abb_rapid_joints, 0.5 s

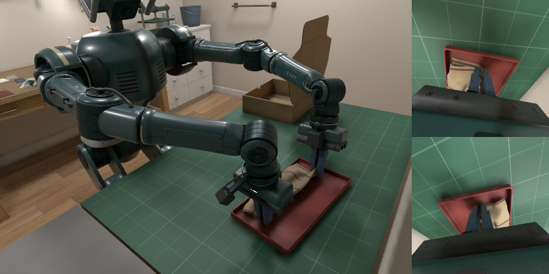R joints 91 11 -101 43 -72 78 -56, 624 -98 25, 0 18 -98, -100 9 2, 7. L joints 90 13 -101 41 -74 74 -70, 649 125 26, 9 -18 -98, 99 -9 11, 6. Torso joints 270. Base. Camera 827 -479 468, -60 63 -49, 75 66 -6
T_ROB_R: MoveAbsJ [90.5,11.3,-101.4,42.6,-72.2,77.9,-55.6], vmax, fine, tool0;
T_ROB_R: g_MoveTo 6.8;
T_ROB_L: MoveAbsJ [90.3,13.3,-100.9,41.0,-74.4,73.9,-70.0], vmax, fine, tool0;
T_ROB_L: g_MoveTo 6.1;
Set_torso [270.4];
Set_base [0.0,0.0,0.0];

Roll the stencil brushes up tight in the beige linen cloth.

T_ROB_R: MoveAbsJ [95.6,21.0,-107.6,67.7,-89.2,57.5,-38.1], vmax, fine, tool0;
T_ROB_R: g_MoveTo 6.6;
T_ROB_L: MoveAbsJ [93.1,23.0,-104.5,62.4,-87.1,54.2,-56.8], vmax, fine, tool0;
T_ROB_L: g_MoveTo 5.5;
Set_base [0.0,0.1,0.0];
